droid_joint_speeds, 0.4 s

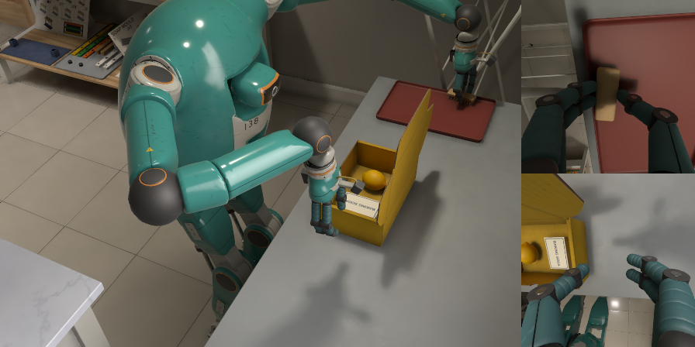R joints 80 74 -64 120 -92 77 -27, 436 -205 952, 14 13 -98, 2 -99 -13, 50, tips 0 -35 146, 12 33 147, -12 33 147. L joints 65 73 -64 64 -89 70 -90, 540 500 833, 11 -1 -99, -10 -99 0, 26, tips 0 20 145, 12 -23 146, -12 -24 146. Torso joints 470. Base. Camera 748 -957 1835, -40 62 -68, 88 48 -8

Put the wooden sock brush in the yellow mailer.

[0.00, 0.00, 0.00, 0.00, 0.00, 0.00, 0.00, 0.60, 0.000, 0.000, 0.000, 0.000, 0.000, 0.000, 0.000, 0.000, 0.000, 0.02, 0.02, 0.01, 0.02, 0.01, 0.03, 0.01, 0.91, 0.000, -0.003, 0.000, 0.000, 0.004, 0.001, 0.000, 0.000, 0.000, 0.000, 0.000, 0.000, 0.000]
